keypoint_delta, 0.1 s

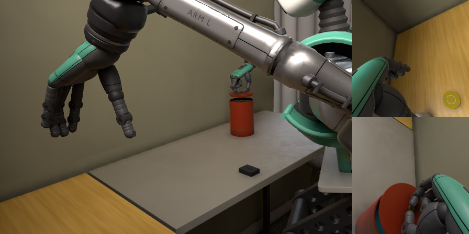R 265 293 1415, -4 100 -1, -94 -5 -33, 2, tips 18 34 106, 18 57 107, 7 45 63, -10 42 56, -22 42 51. L -131 131 467, 1 100 0, 89 -1 -46, 96, tips 15 12 123, 21 -106 124, 4 -106 125, -13 -107 122, -28 -104 102. Base. Camera 477, -2 26 97, 100 8 0

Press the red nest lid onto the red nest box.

R499503500498500499507501502t501508496i502491495m500500500r500501500l501500500 L500500500 B500500500
